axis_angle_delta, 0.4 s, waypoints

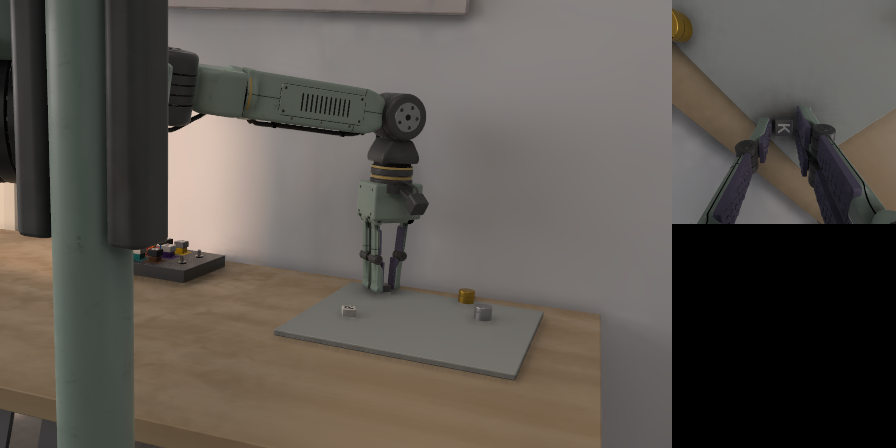R 841 -120 749, 0 0 -100, -73 68 0, 25. Base. Camera -241 -390 1027, 94 30 -18, 32 -95 6

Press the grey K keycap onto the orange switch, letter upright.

gripper: 0.0
base: 0.0 0.0 0.0
